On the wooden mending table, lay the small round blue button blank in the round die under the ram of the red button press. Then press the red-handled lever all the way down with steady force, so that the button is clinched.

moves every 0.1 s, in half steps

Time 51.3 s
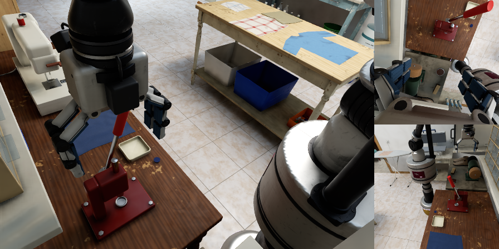C543 R481573314500600500579500562120e559497336

R500500500500500500460
R507510510500494500460
R517526527500484500460
R529544546500474500500
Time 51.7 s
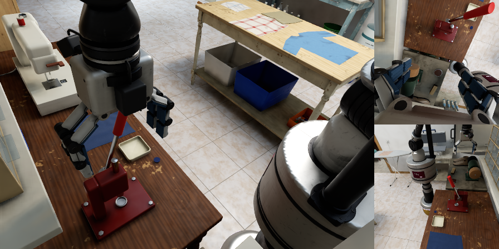C543 R483577318500600500574500567120e561496337

R537558557500466500500
R541564565500462500500
R542566566500460500460
R542566566500460500460
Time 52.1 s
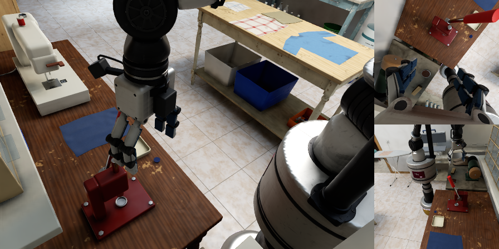C543 R491590331500600499553501585096e565493342

R541566565502460499460
R538566564502462499464
R536570565502462499500
R533572566500460500500
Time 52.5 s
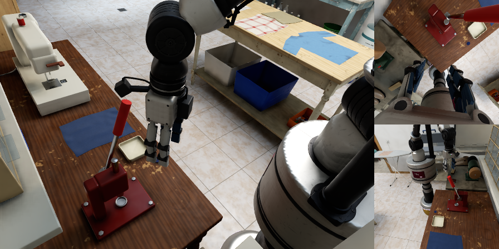C543 R499605344500600499527501596059e566492347

R531574567500460500500
R525576566502460499500
R521580566503460501500
R514582565501460502500
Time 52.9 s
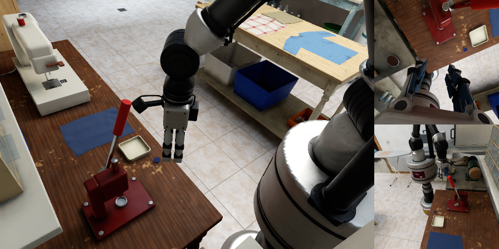C543 R504621358500600500498500600056e560496352

R511586569500460500500
R507590569502462499500
R499594568503462501500
R493594565501462502500
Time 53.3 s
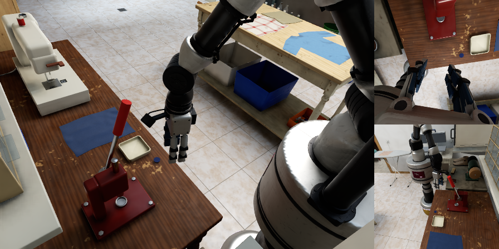C543 R505640372500600500471500596056e549505361

R490594564500462500500
R486596564500464500500
R483596563501464502500
R483584554501468502500
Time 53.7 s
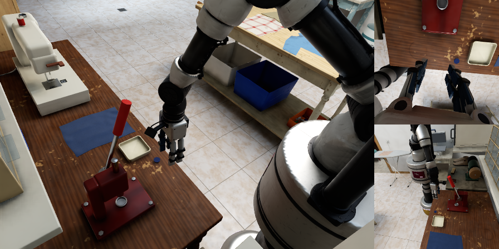C543 R502660385500600499447501585056e539521372

R487570545503474501500
R491544530503484501500
R495518512
hold
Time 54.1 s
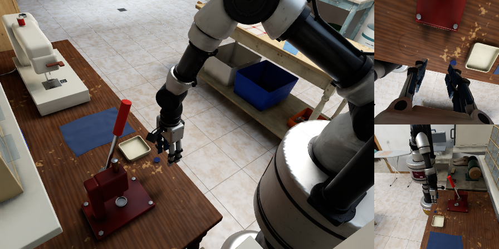C543 R501667390500600500439500579056e535530377

hold
R500500500
R498504505
R494514519
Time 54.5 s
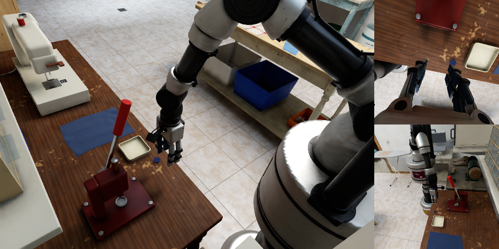C543 R500668391500600500439500579056e535530377

R485528537
R478544557
R476552567
R479544559
